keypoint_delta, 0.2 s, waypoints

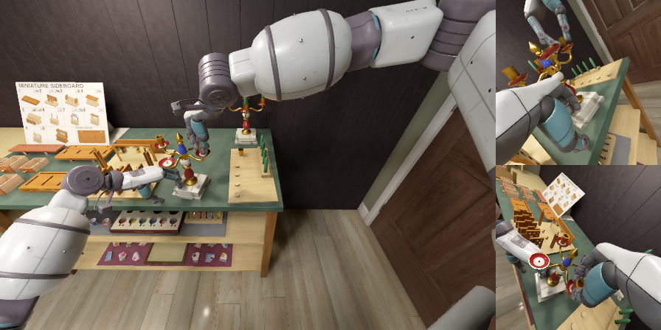R -150 336 504, -1 100 -1, -57 0 82, 13, tips 22 42 153, 34 74 154, 8 76 154. L -296 518 473, 25 93 26, -68 36 -63, 61, tips 22 -17 153, 30 -99 154, 6 -99 155. Base. Head -24 40. Camera 561, 0 64 77, 100 0 0

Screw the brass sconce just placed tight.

R496502504504500495502500505t501499500i500501500m500501500 L502515504500499493495508489t500501500i500501500m501506500 B501500500 E502500
